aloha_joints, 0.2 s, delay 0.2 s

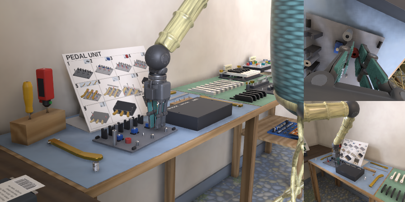R joints 102 26 39 108 -94 -43 -15, 642 -110 36, 0 0 -100, -100 -7 0, 15. Torso joints 803. Camera -124 826 432, 62 -74 -26, -76 -65 0
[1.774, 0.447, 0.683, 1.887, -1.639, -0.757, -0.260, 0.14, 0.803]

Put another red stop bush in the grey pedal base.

[1.766, 0.442, 0.678, 1.881, -1.646, -0.749, -0.255, 0.11, 0.803]
